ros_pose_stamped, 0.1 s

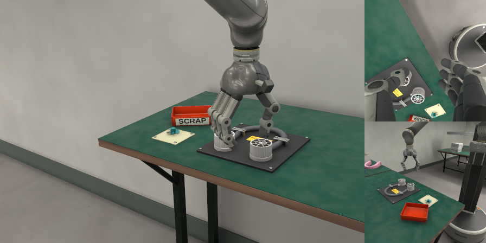R 421 -545 125, -1 1 -100, -62 79 1, 75, tips 0 -52 176, 30 46 178, 0 46 178, -30 46 178. Camera -487 -722 508, 88 32 -36, 33 -94 -5
pose: {position: {x: 0.4211, y: -0.5447, z: 0.1246}, orientation: {x: 0.327, y: -0.945, z: -0.005, w: 0.002}}
gripper: {position: 0.0751}
thumb: {thumb_x: 0.0000, thumb_y: -0.0523, thumb_z: 0.1758}
index: {index_x: 0.0303, index_y: 0.0461, index_z: 0.1780}
middle: {middle_x: 0.0000, middle_y: 0.0461, middle_z: 0.1780}
ring: {ring_x: -0.0303, ring_y: 0.0461, ring_z: 0.1780}

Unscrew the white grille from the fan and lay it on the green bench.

pose: {position: {x: 0.4726, y: -0.5551, z: 0.1204}, orientation: {x: 0.368, y: -0.930, z: -0.001, w: 0.001}}
gripper: {position: 0.0740}
thumb: {thumb_x: 0.0000, thumb_y: -0.0493, thumb_z: 0.1758}
index: {index_x: 0.0303, index_y: 0.0472, index_z: 0.1780}
middle: {middle_x: 0.0000, middle_y: 0.0472, middle_z: 0.1780}
ring: {ring_x: -0.0303, ring_y: 0.0472, ring_z: 0.1780}
